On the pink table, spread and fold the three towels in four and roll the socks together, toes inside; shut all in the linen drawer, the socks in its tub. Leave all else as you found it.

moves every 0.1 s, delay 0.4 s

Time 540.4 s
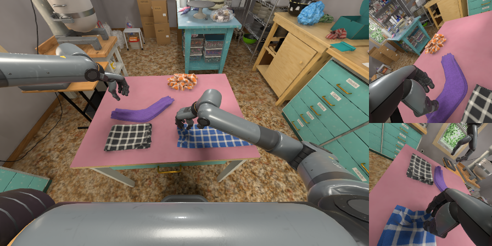C554 R496624339503600498411504545020t517529623i525565625m506565624r486565621e592590283 L422597366494599487463486408029t517476623i526430625m506430625r485430621e382514273 E500554

R499500507501515500500m500501500
R500502507501515499500t500499500m500501500
R500502507501515499500i500501500m500501500r500501500
R500503506500516500500t500498500i500501500m500502500r500501500
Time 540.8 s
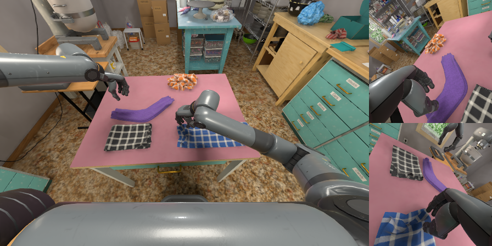C554 R496624342503600497425504566025t517526623i525567625m506568624r486568621e589593282 L422597366494599487463486408029t517476623i526430625m506430625r485430621e382514273 E500554

R500503506500516500500i500501500m500501500
R500504506501515499500i500501500m500501500r500501500
R500504506501515499500
R500504506500515500500t500499500i500501500m500501500r500501500
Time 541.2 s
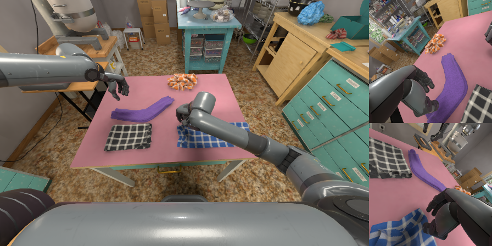C554 R496624346502600497442504581027t517525623i526569625m506569624r485569621e585596282 L422597366494599487463486408029t517476623i526430625m506430625r485430621e382514273 E500554

R500505505500513500500
R500504504501511500500
R500503503501508500500
R500502502500505500500
